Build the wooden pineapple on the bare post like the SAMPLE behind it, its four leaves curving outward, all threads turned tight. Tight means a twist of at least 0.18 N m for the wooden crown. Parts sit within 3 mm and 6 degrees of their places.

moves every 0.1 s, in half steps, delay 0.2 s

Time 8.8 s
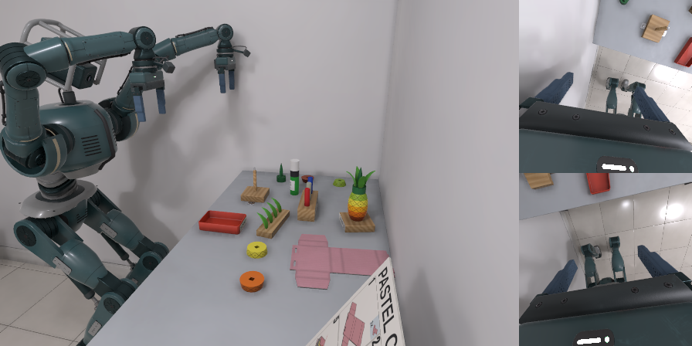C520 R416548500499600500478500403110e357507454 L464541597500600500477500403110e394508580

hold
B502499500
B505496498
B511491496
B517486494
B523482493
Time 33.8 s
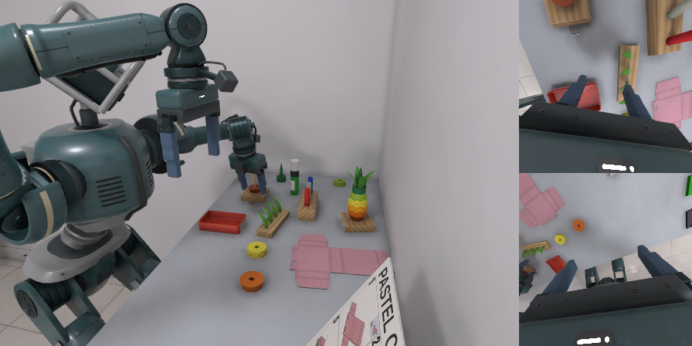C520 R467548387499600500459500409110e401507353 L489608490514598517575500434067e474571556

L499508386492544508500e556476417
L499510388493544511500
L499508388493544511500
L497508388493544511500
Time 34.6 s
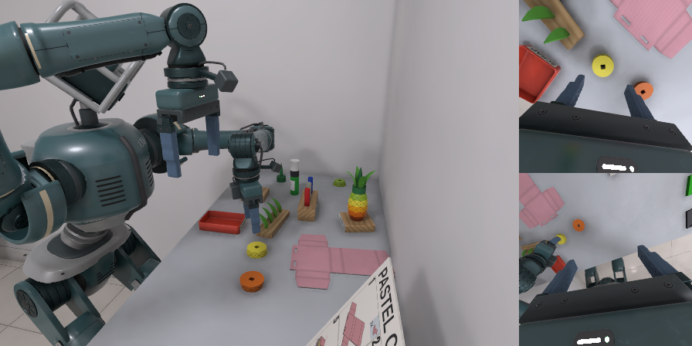C520 R467548387499600500459500409110e401507354 L488611442505600502520501402073e496571517

L499516397497520503500
L500520409498510501500e495502419
L502522435e494502441
L501522461498500500500e496504468
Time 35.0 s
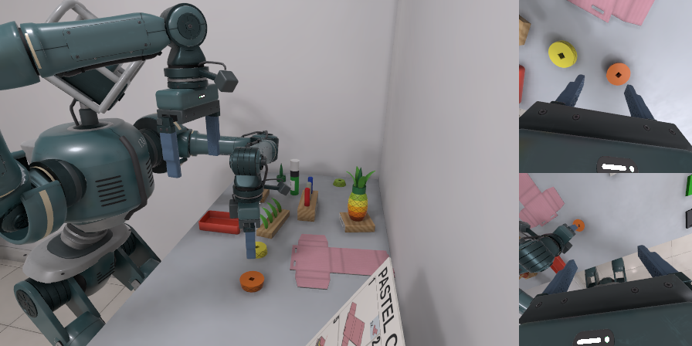C520 R467548387499600500459500409110e401507354 L487614420500600501500501400073e498573495

L502516484e498504485
L501508496e499502496
L500502500500500500500e500506502
L500500500e500500500
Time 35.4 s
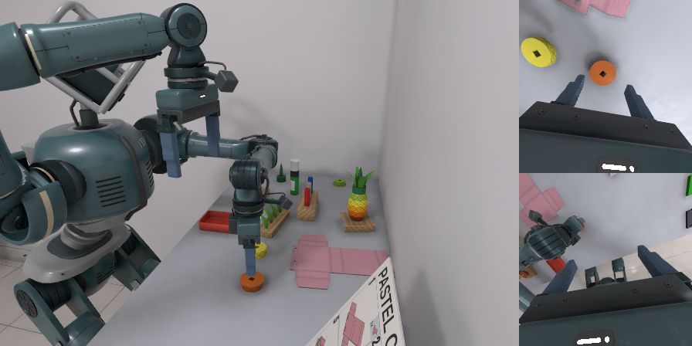C520 R467548387499600500459500409110e401507354 L487618412500600500500500400073e497573487

hold
hold
hold
hold
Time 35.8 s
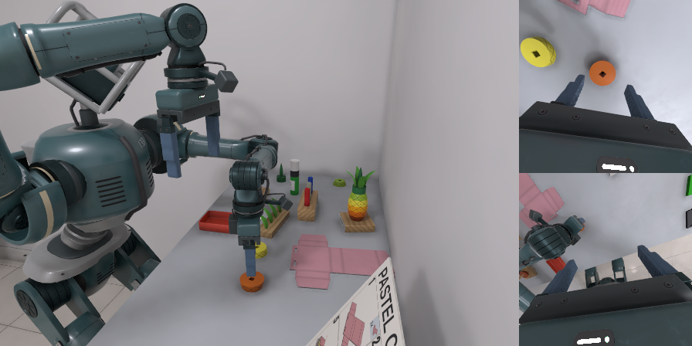C520 R467548387499600500459500409110e401507354 L487618412500600500499500400073e497573486

L500508502
L501520504
L501540506
L502552509
L500554508
L501546504
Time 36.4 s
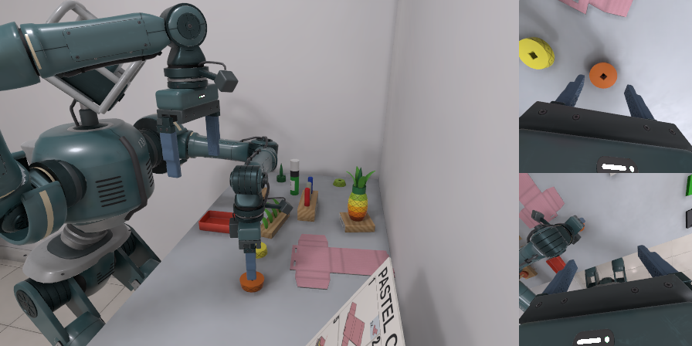C520 R467548387499600500459500409110e401507354 L487622413500600500499500400073e497576487

L500536502
L500524500
L500510500
hold
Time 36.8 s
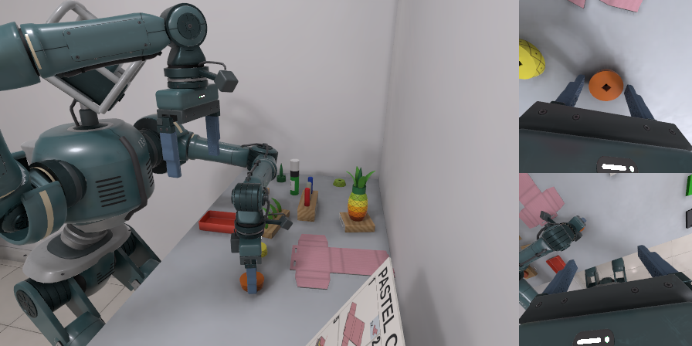C520 R467548387499600500459500409110e401507354 L488632414500600500499500400073e497581489

L500500500498500500460
L500500500500500500460
L500500500500500500460
L500500500500500500460
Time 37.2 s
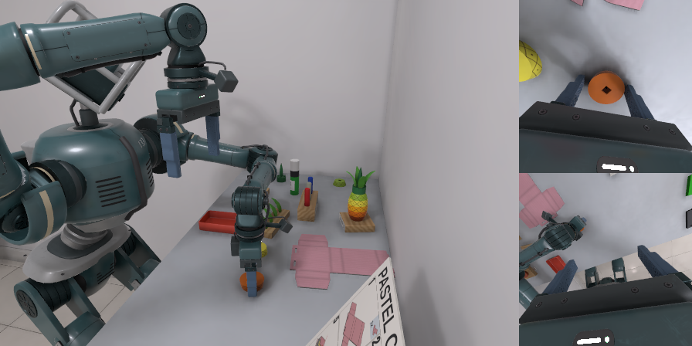C520 R467548387499600500459500409110e401507354 L488634414500600500499500400070e496582489

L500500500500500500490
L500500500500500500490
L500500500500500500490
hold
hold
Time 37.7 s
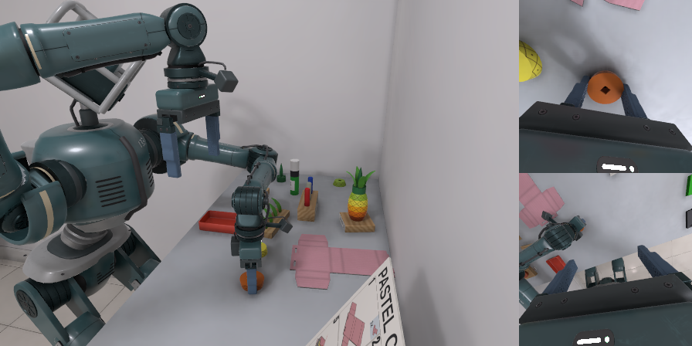C520 R467548387499600500459500409110e401507354 L488634414500600500499500400056e496582489

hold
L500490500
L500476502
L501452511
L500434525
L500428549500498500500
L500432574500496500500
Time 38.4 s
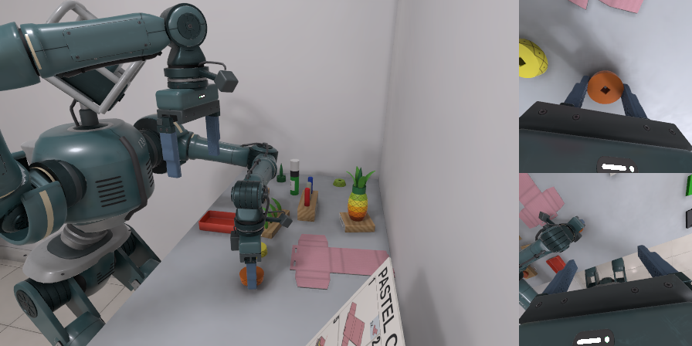C520 R467548387499600500459500409110e401507354 L488629415500600500500500400057e497579490

L500446593500496500500e503472589
L500456601502494500490e497472596
L501468605502492500490
L501476605502492500490
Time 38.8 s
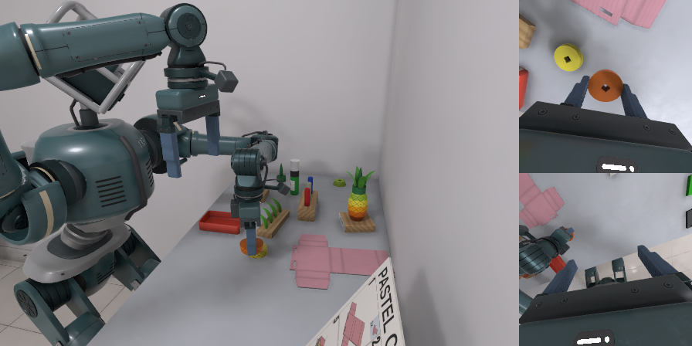C520 R467548387499600500459500409110e401507354 L488615429501600499502499400056e498573503

L500480607501492502500
L500484609501492502500
L501484612500492500500
L501484612500492500500
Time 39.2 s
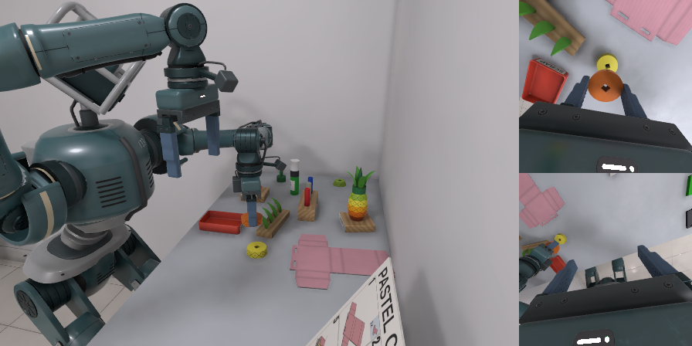C520 R467548387499600500459500409110e401507354 L488609451500600500507499400056e494570525

L500484609502494500500
L500484607502494500500
L502484608502492499500
L502484608502492500500
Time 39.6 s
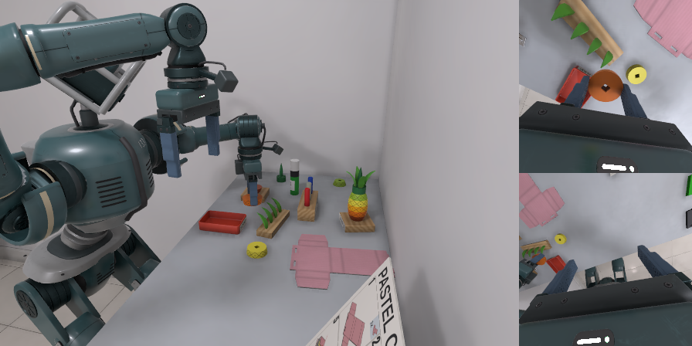C520 R467548387499600500459500409110e401507354 L488605475500600499513499401056e481569548

L500482609502492500500
L500482609502492500500
L500484609502492499500
L502486608502492499500
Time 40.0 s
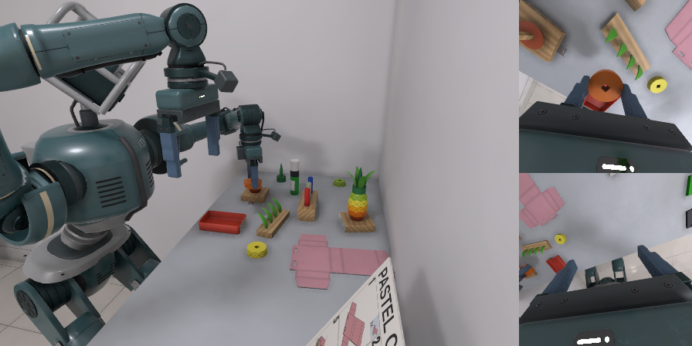C520 R467548387499600500459500409110e401507354 L488602498500600499518499402056e461566566

L502486610
L500490607502496500500e414500522
L500496599
L500504582
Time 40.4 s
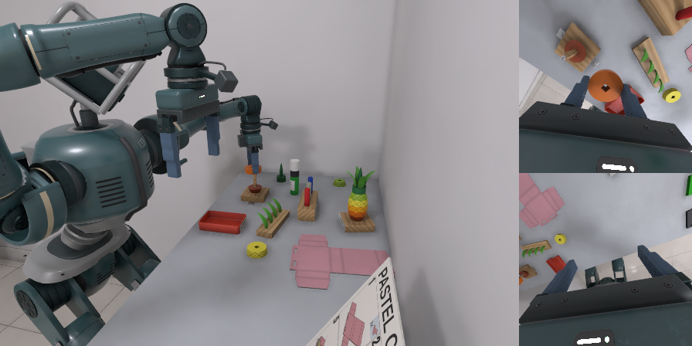C520 R467548387499600500459500409110e401507354 L488598521500600500523500403056e439563575

L501510556
L501512531
L501510511
hold
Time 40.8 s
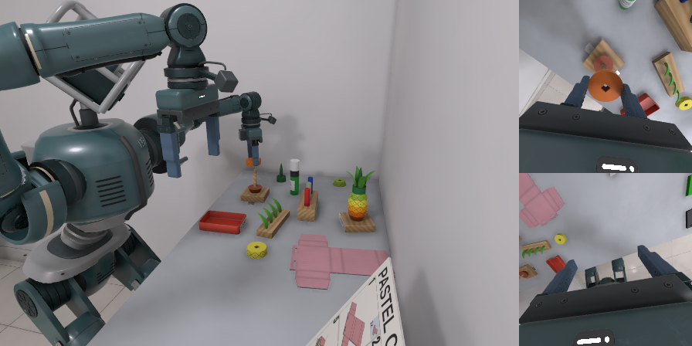C520 R467548387499600500459500409110e401507353 L488599538500600500524500403056e426563577

L500500500
hold
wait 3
L502506499500500502500
L505514497499500504500
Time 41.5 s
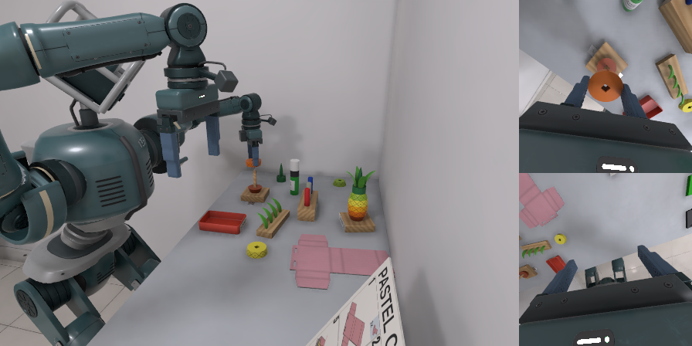C520 R467548387499600500459500409110e401507354 L488600540500600500524500403056e425563577

L503522497498500508500
L498528500496500509500
L498530500
L498534500499500504500
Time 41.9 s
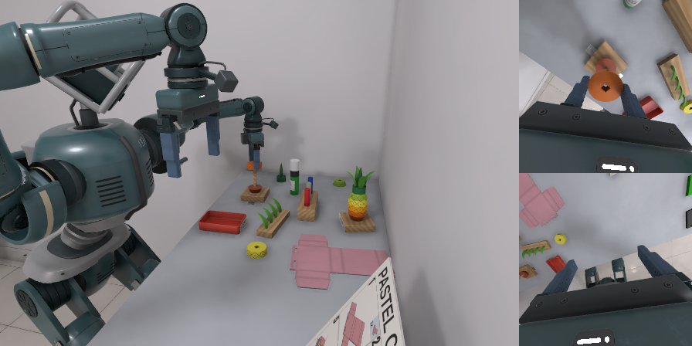C520 R467548387499600500459500409110e401507354 L489604539496600499524500403056e427563577

L498546500
L498556501
L498556501
L498548501500502500500e496502501
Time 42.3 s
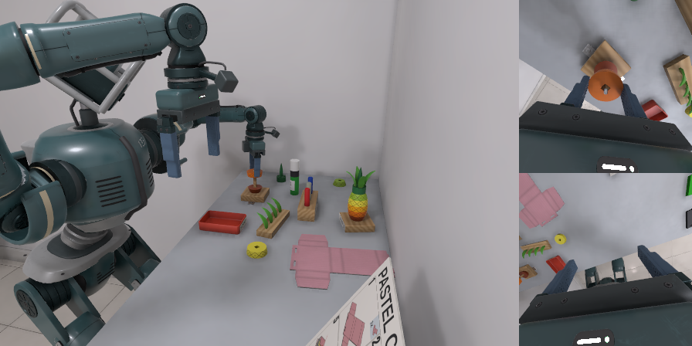C520 R467548387499600500459500409110e401507354 L489612539494600498524499403056e427562577

L498536501e500506500
L498524501
L498514501
L498508501
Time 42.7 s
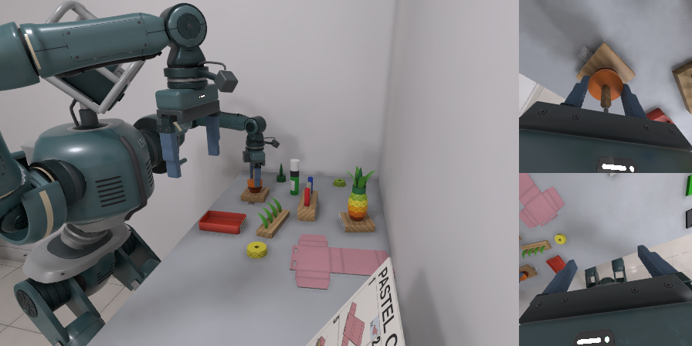C520 R467548386499600500459500409110e401507354 L489621539494600498524499403056e426562577

hold
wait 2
L498504501500500502513
hold
hold
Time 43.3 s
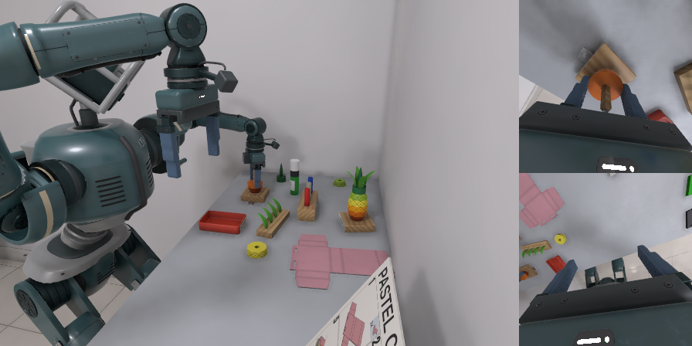C520 R467549386499600500459500409110e401507354 L489621539494600498524499403056e426562577

hold
L500494500
L500484500
L500464500
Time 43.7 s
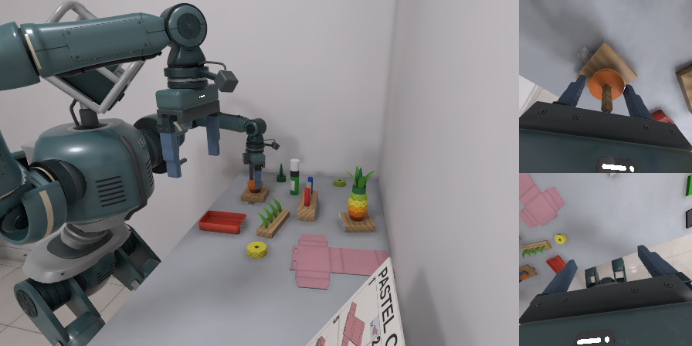C520 R467548387499600500459500409110e401507354 L488622539493600497524499403069e426562577

L500442498
L501424486
L503410470500504498500
L505416448501508496500
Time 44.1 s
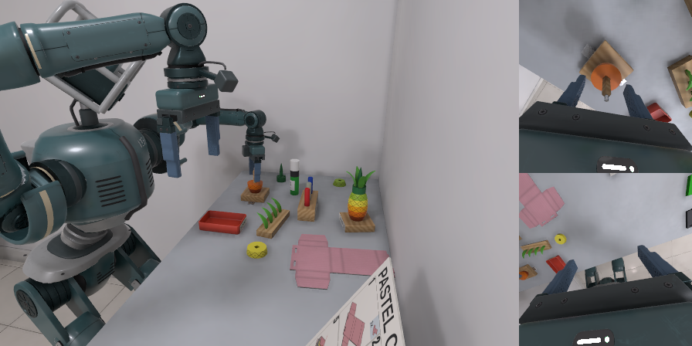C520 R467548387499600500459500409110e401507354 L489613539494600497524499403069e426562577

L507436423501510496500
L510460402501516494500
L512486392500522492500
L513506390500524490500
